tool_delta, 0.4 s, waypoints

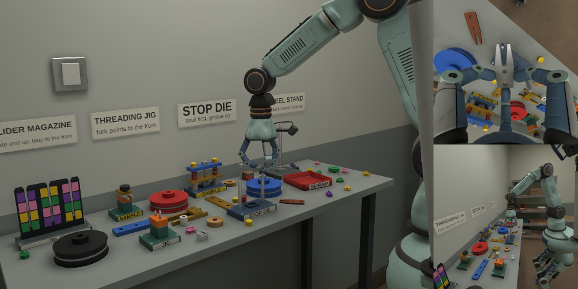R 119 288 1023, 1 100 0, -77 1 -63, 31, tips 0 -26 132, 20 11 131, -18 10 131. Base. Camera 414, -1 20 98, 100 4 0

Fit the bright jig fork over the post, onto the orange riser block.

R480649506499501532486t500504498i495494496m501500500 B500500500
